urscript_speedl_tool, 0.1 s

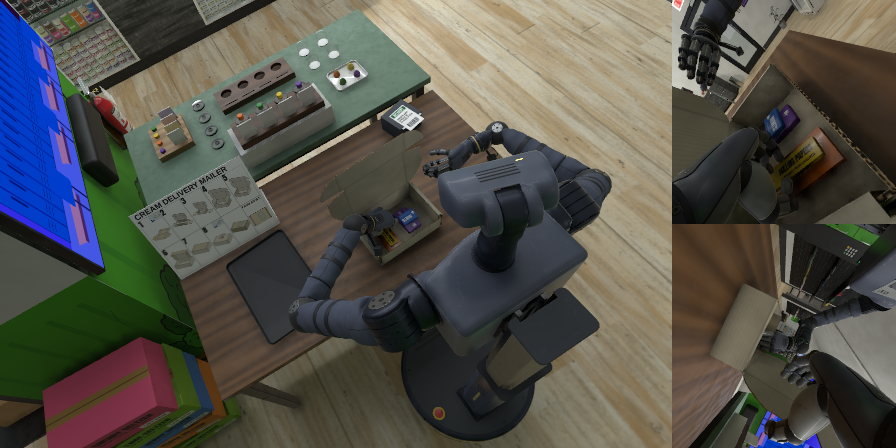R 95 1147 832, -91 26 32, -33 -1 -94, 62, tips 15 8 124, 21 85 125, 4 85 125, -12 86 121, -27 88 109. L -84 1291 670, -11 98 18, -85 0 -53, 12, tips 17 -27 107, 18 -66 108, 7 -44 66, -10 -42 58, -22 -41 53. Base. Camera 2111, -17 86 48, 98 19 0

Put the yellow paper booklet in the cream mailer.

speedl(in_tool([0.000, 0.000, 0.000, 0.00, 0.00, 0.00]), a=5) # right
rq_move(89) # right
set_thumb([0.000, 0.000, 0.000]) # right
set_index([0.000, 0.000, 0.000]) # right
set_middle([0.000, 0.000, 0.000]) # right
set_ring([0.000, 0.000, 0.000]) # right
set_little([0.000, 0.000, 0.000]) # right
speedl(in_tool([0.000, 0.000, 0.000, 0.00, 0.00, 0.00]), a=5) # left
rq_move(228) # left
set_thumb([-0.001, 0.020, 0.010]) # left
set_index([-0.004, -0.020, 0.011]) # left
set_middle([0.000, 0.000, 0.000]) # left
set_ring([0.000, 0.000, 0.000]) # left
set_little([-0.010, 0.000, 0.000]) # left
set_base([0.000, 0.000, 0.00])
